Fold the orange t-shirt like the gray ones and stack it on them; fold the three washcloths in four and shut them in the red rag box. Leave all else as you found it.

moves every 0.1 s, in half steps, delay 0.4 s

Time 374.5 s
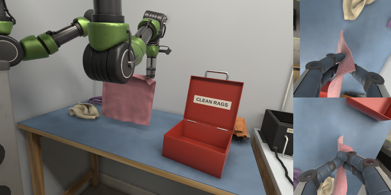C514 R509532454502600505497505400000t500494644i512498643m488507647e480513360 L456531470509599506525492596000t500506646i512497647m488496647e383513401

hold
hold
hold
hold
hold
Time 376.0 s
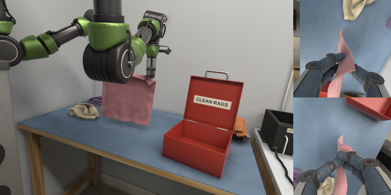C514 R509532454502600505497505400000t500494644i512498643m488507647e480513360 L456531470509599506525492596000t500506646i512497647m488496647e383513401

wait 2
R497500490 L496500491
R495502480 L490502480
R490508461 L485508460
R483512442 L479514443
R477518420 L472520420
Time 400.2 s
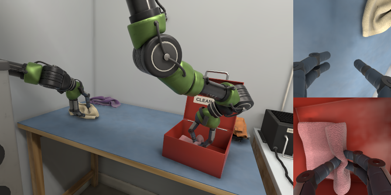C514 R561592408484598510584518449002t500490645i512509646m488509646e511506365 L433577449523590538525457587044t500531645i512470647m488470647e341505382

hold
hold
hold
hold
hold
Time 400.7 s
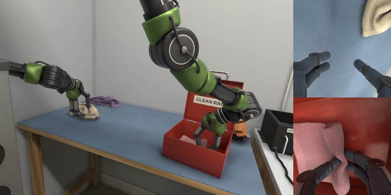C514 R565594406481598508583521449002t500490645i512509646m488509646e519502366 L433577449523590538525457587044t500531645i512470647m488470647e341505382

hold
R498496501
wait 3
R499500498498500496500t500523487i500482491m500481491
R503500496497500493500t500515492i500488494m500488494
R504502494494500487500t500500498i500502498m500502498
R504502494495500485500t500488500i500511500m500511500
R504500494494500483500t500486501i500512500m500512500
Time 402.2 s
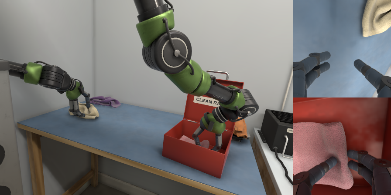C514 R566595405491599504585510448026t500478645i512521646m488521646e513505365 L433577449523590538525457587044t500531645i512470647m488470647e341505382

R499482498t500501500
R499470498t500502500
R496456500499500498500t500503500
R494444501498500496500
R488434503497500493500
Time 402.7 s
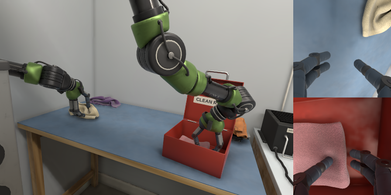C514 R567594405495600502585505448032t500474646i512522647m488522647e511506365 L433577449523590538525457587044t500531645i512470647m488470647e341505382

R486430507496500491500
R485448505
hold
R496488500
hold
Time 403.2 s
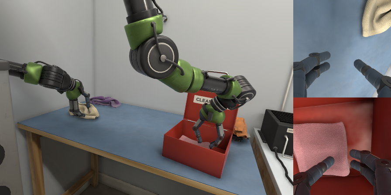C514 R566583405498600500585502448029t500477646i512522647m488522647e504508363 L433577449523590538525457587044t500531645i512470647m488470647e341505382

hold
hold
R494486501502506499500t500494500i500506500m500506500 L494496505t500495500i500505500m500505500
R488472503504510498500 L487492511501498502500
R480460505505516497500m500505500 L484488517t500495500i500505500m500505500
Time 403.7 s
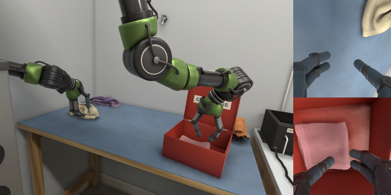C514 R565579406500600500585500448029t500477646i512522647m488522647e502509363 L433577449523590538525457587044t500531645i512470647m488470647e341505382

R477456507507518497500 L480486519501498502500t500495500i500505500m500505500
R475454508507522497500 L479484521502498504500t500494499i500504499m500504499
R471454510508522498500 L478484524500498504500t500498500i500503500m500503500
R468456511505524502500 L477486527t500494499i500505499m500505499
R465460515503524507500 L476486529500498504500t500501500i500499500m500499500
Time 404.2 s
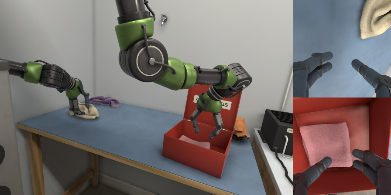C514 R563574407501600502581500442040t500471646i512528647m488528647e498510361 L431575451522590539525457587033t500526645i512475647m488475647e341504380

R460464517501524515500 L475486532i500499500m500499500
R457466521500522522500 L476486534502496504500m500499501
R451470524498522528500 L475486535502496504500
R446470526497522530500 L475486536500496504500
R442472531496524533500 L474486537501498506500
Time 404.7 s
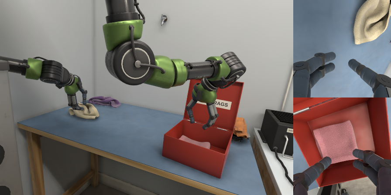C514 R557566410499600505571504429040t500471646i512528647m488528647e491512358 L427573457518590539525458587027t500522645i512478646m488478646e343504375

R438472532497524535500 L475488539501498506500
R433474535497524535500 L475490541503498505500
R432476538495524536500 L475492541502496504500
R428478539495526536500 L476494543502496504500
R428480539495526536500 L474496544500496504500
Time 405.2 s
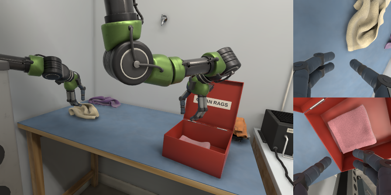C514 R546560415479598504556516419040t500471646i512528647m488528647e491512359 L422570464515591539525458587028t500523645i512478646m488478647e348505370

R426482540495526536500 L477498544501496506500
R428484539496526538500 L477500544
R430486539494526538500 L479500544501498506500
R432488539491524540500 L479502544500498504500
R434490539487522542500 L480502545501496506500
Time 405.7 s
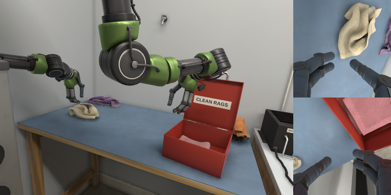C514 R531556423457590507536524410040t500471646i512528647m488528647e488512358 L418569473511591540524459588028t500523645i512478646m488478647e355506369

R435490540485520543500 L482504545
R437492540484518541500 L483504544502496504500
R439492539486518540500 L483506544502498504500
R440492536487518537500 L485508543500498504500
R441494535487518537500 L485508543500498504500
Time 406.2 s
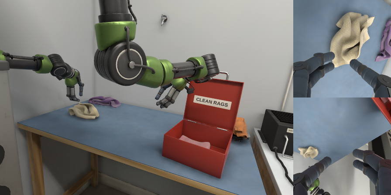C514 R517554432435576509514524404040t500471646i512528647m488528647e486512358 L414570482507591540523459588028t500523645i512478646m488478647e362509372

R443494534486516536500 L488508539500498504500
R448496534488516535500 L488508539502498504500
R450496533489516532500 L489510537502498504500
R452498530488516530500 L491508536502498504500
R454498529490514529500 L491510531
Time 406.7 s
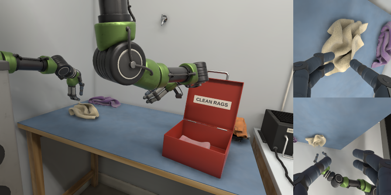C514 R505552440419557511497515401040t500471646i512528647m488528647e486512359 L411572491503591540523460589028t500523645i512478646m488478647e367510377

R457500525491512527500 L493508530502498504500
R460500524492512524500 L493510526
R464500522493510521500 L494508525501498502500
R476500514494508516500 L497506517
R486500507
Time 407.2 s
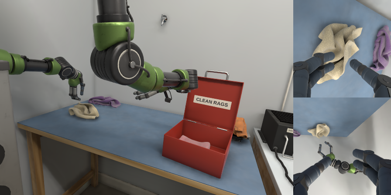C514 R495551446410539516485506401040t500471646i512528647m488528647e485512359 L409574498501591541523460589028t500523645i512478646m488478647e370512382

L499500503
hold
hold
L498506501498500501500t500503501i500497501m500497500
L498514505496500502500
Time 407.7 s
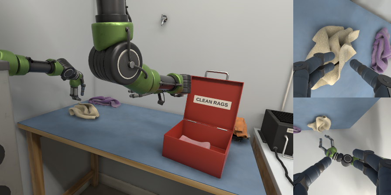C514 R491551450407531519480500402040t500471646i512528647m488528647e484512359 L409575502500591541523460589028t500523645i512478646m488478647e372512385

L496522511495500503500
L497526512493500503500t500501500i500499500
L496530515491500504500
L499532516491500504500
R499498498 L499534516491500504500
L500534518491500504500
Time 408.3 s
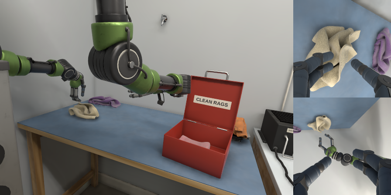C514 R491551450407531519480500402040t500471646i512528647m488528647e484512359 L408578503499592539523462590033t500526646i512475647m488476647e373513388

L500532518491500504500
L501528520493500503500
L502522519
L502514519
L502508513
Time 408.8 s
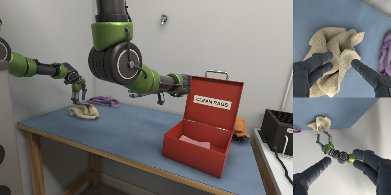C514 R491551450407531519480500402040t500471646i512528647m488528647e484512359 L408585507496594534524468592034t500526646i512475647m488475647e376513395

hold
hold
hold
L499496498t500495500i500505500m500505500
L499494498i500506500m500506500
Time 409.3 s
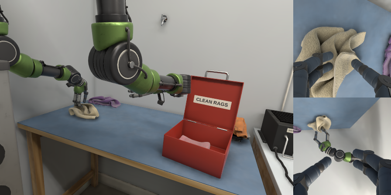C514 R491551450407531519480500402040t500471646i512528647m488528647e484512359 L409588510495595531525471593034t500526646i512475647m488475647e378513400

Lt500494500m500506500
Lt500494500i500506500m500506500
Lt500494500i500506500m500506500
Lt500494500i500506500m500506500
Lt500494500i500506500m500506500
Lt500494500i500506500m500506500
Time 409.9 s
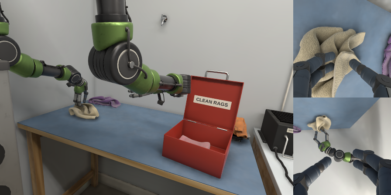C514 R491551450407531519480500402040t500471646i512528647m488528647e484512359 L409588510495595531525471593023t500521646i512480647m488481647e378513400

Lt500494500i500506500m500506500
Lt500494500i500506500m500506500
Lt500494500i500506500m500506500
Lt500494499i500507499m500507499
Lt500497499i500508499m500509499
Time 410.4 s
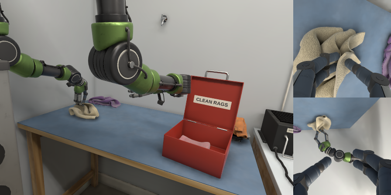C514 R491551450407531519480500402040t500471646i512528647m488528647e484512359 L409588510495595531525471593006t500512646i512489647m488489647e378513400

Lt500492497i500506498m500508497
Lt500482491i500513494m500515493
Lt500472485i500520489m500521488
Lt500470482i500522488m500524487
hold
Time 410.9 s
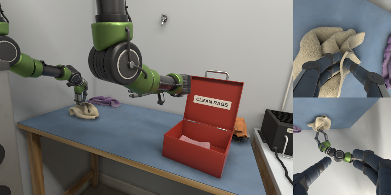C514 R491551450407531519480500402040t500471646i512528647m488528647e484512359 L409588510495595531525471593000t500511647i512493648m488493649e378513400

L499496498
L501486497
L501474497
L502462495
L502452495
L502446495
L502444495
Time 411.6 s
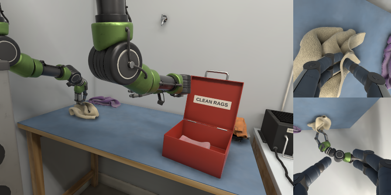C514 R491551450407531519480500402040t500471646i512528647m488528647e484512359 L409587510495595531525471592000t500510647i512494648m488493648e378513399

L501448493
L501456493
L502470495
hold
hold
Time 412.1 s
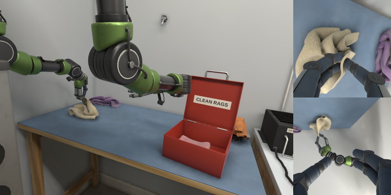C514 R491551450407531519480500402040t500471646i512528647m488528647e484512359 L409577510495595531524471592000t500510647i512494648m488493648e377513397

hold
hold
hold
hold
L499480498
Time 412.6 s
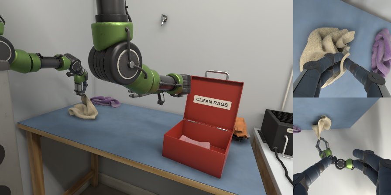C514 R491551450407531519480500402040t500471646i512528647m488528647e484512359 L410573509495595531525471593000t500510647i512494648m488493648e376513396

L502462495501498502500
L503444492504498503500
L505434488504498503500
L507428488504498503500
L511422486504498503500
L513416485506498504500
L516412483506498504500
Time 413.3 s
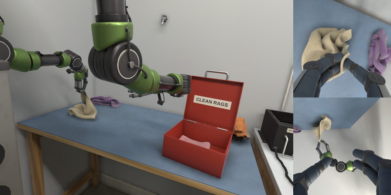C514 R491551450407531519480500402040t500471646i512528647m488528647e484512359 L410566508493594532524470592000t500510647i512494648m488493648e376513394

L517408481506496504500
L521404479506496504500
L522402476506496504500
L525398474506498504500
L529396473506498504500
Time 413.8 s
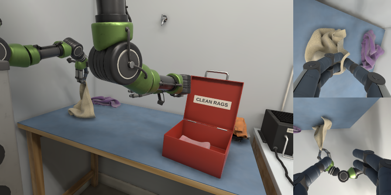C514 R491551450407531519480500402040t500471646i512528647m488528647e484512359 L413549506491593536523467592000t500510647i512494648m488493648e375513393

L534392470506498504500
L538392468507496505500
L542394466
L544400463506496504500
L548406461506498504500
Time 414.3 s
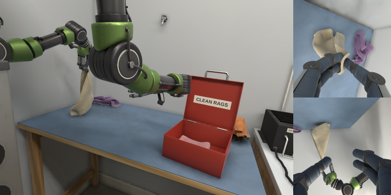C514 R491551450407531519480500402040t500471646i512528647m488528647e484512359 L418529501488591540523464590000t500510647i512494647m488493648e376513395

L550416460506498504500
L551426459504498505500
L555436458504498503500
L557444457504498503500
L560452455504498503500
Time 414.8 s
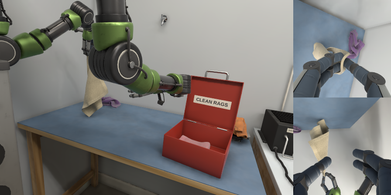C514 R491551450407531519480500402040t500471646i512528647m488528647e484512359 L427509494484589544522460589000t500510647i512494647m488493648e381513401

L560458455504498503500
L560464455
L560470458503498501500
L556476459503498501500
L550480465
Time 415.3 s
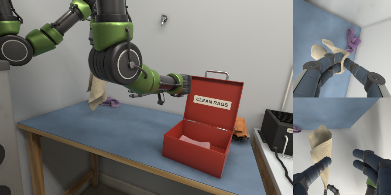C514 R491551450407531519480500402040t500471646i512528647m488528647e484512359 L439498486481587546522458588000t500510647i512495647m488493648e391511406

L534488474
L517492485
hold
L499498498500500500500
L497498499
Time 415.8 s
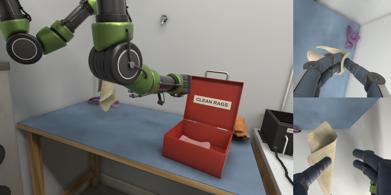C514 R491551450407531519480500402040t500471646i512528647m488528647e484512359 L450493479480586547521457588000t500510647i512495647m488493648e399510408

hold
hold
hold
hold
L495498498
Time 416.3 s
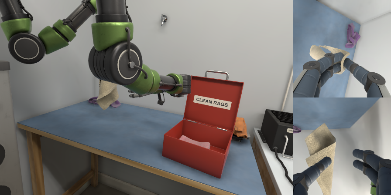C514 R491551450407531519480500402040t500471646i512528647m488528647e484512359 L451493478480586547521457588000t500510647i512495647m488493648e400509408

hold
hold
hold
L497500499
hold
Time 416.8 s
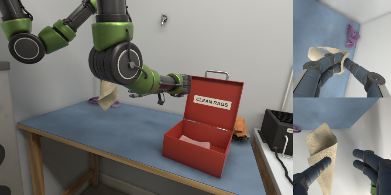C514 R491551450407531519480500402040t500471646i512528647m488528647e484512359 L451493478480586547521457588000t500510647i512495647m488493648e400509408

hold
hold
hold
hold
hold
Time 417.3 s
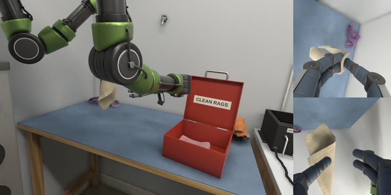C514 R491551450407531519480500402040t500471646i512528647m488528647e484512359 L451493478480586547521457588000t500510647i512495647m488493648e400509408

hold
hold
hold
hold
hold
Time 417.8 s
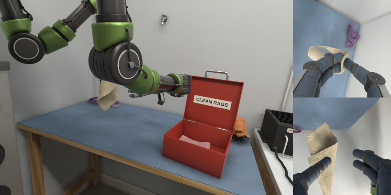C514 R491551450407531519480500402040t500471646i512528647m488528647e484512359 L451493478480586547521457588000t500510647i512495647m488493648e400509408

hold
hold
hold
hold
hold
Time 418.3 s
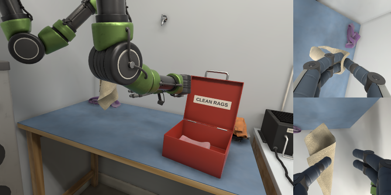C514 R491551450407531519480500402040t500471646i512528647m488528647e484512359 L451493478480586547521457588000t500510647i512495647m488493648e400509408

hold
hold
hold
hold
hold
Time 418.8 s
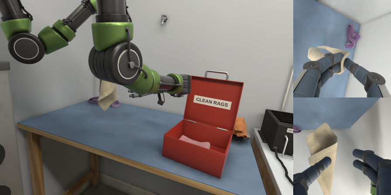C514 R491551450407531519480500402040t500471646i512528647m488528647e484512359 L451493478480586547521457588000t500510647i512495647m488493648e400509408

hold
hold
hold
hold
hold
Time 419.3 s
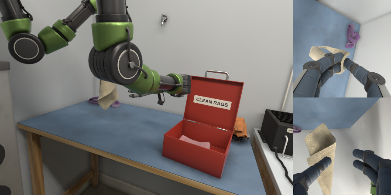C514 R491551450407531519480500402040t500471646i512528647m488528647e484512359 L451493478480586547521457588000t500510647i512495647m488493648e400509408

hold
hold
hold
hold
hold
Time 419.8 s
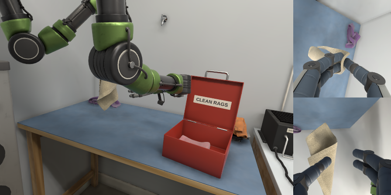C514 R491551450407531519480500402040t500471646i512528647m488528647e484512359 L451493478480586547521457588000t500510647i512495647m488493648e400509408

hold
hold
hold
R498498501t500501500i500499500m500499500
R502494508500496500500t500503500i500498500m500498500 L497498495503502501500
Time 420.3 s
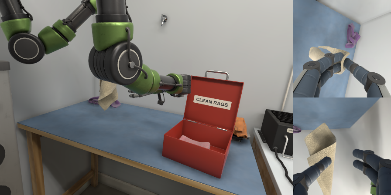C514 R491551450407531519480500402040t500471646i512528647m488528647e484512359 L451493478480586547521457588000t500510647i512495647m488493648e400509408

R504490518500492500500t500508498i500494499m500494499 L498498492503504501500
R508486530499488498500t500503500i500498500m500498500 L498498487505508502500
R507484537501486497500t500507498i500494499m500494499 L498500487505510502500
R505482542501486497500t500498500i500501500m500501500 L499500485505510502500
R504480545501484497500 L498500483507512501500
R501478548499482498500t500496501 L498498481507512501500
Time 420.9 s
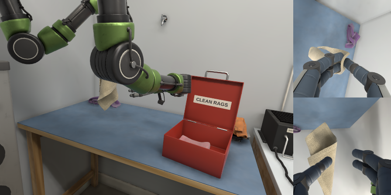C514 R491550451406531517482500402033t500475645i512525646m488525646e486512362 L451493478480585548523456587000t500510647i512495647m488493648e399510407

R499478549499480498500 L497498479508514503500
R495476549499480498500 L498498479508514503500
R493476550501480497500 L498500479508514503500
R490478547501480497500 L498500479508514503500
R487478546501480497500 L498500479508514503500
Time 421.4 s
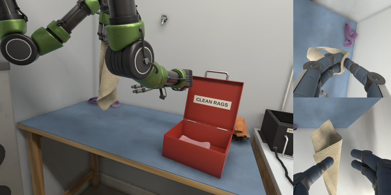C514 R493547460405532507493500400033t500474645i512525646m488525646e494509373 L451493475483583553530453583000t500510647i512495647m488493648e394511404

R482480545501480497500 L498500481508514503500
R478480542499482498500 L498500481508514503500
R475482539499484498500 L498498483507512501500
R473482535499484498500 L498498483505510502500
R473484531502486499500 L497500486505510502500
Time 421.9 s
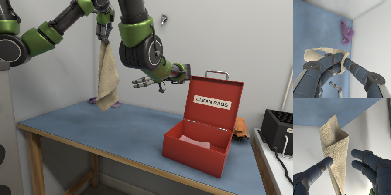C514 R491543469406533493507500400034t500474645i512525646m488525646e500503387 L451493471487579559539449577000t500509647i512495647m488493648e388512401

R475486526502488499500 L498500487505508502500
R481490516
hold
hold
hold
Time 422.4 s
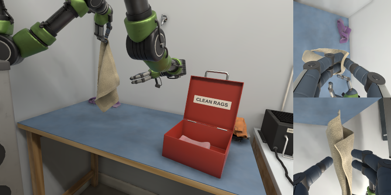C514 R487540477408534482519500402034t500474645i512525646m488525646e502498397 L451493468490577564546447571000t500509647i512495647m488493648e383513398

R499498498 Lt500472484
hold
hold
hold
hold
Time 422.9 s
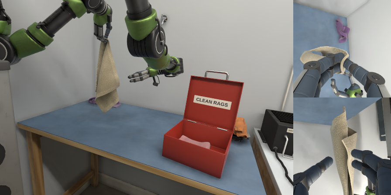C514 R485539478408534480521500402034t500474645i512525646m488525646e502497398 L452493468491576565547446570000t500508646i512496647m488494648e383513398

hold
hold
hold
hold
hold
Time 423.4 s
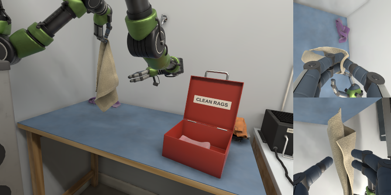C514 R485539479408534480521500402034t500474645i512525646m488525646e502497398 L452493468491576565547446570000t500508646i512496647m488494648e383513398

hold
hold
hold
hold
hold
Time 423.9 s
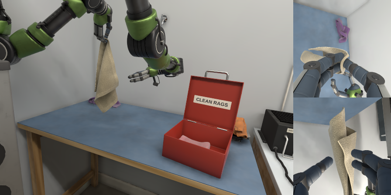C514 R485539479408534480521500402034t500474645i512525646m488525646e502497398 L452493468491576565547446570000t500508646i512496647m488494648e383513398

hold
hold
hold
hold
hold
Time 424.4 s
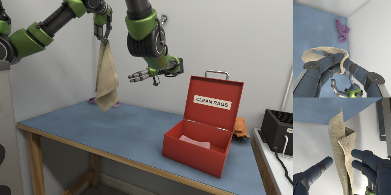C514 R485539479408534480521500402034t500474645i512525646m488525646e502497398 L452493468491576565547446570000t500508646i512496647m488494648e383513398

hold
hold
hold
hold
hold
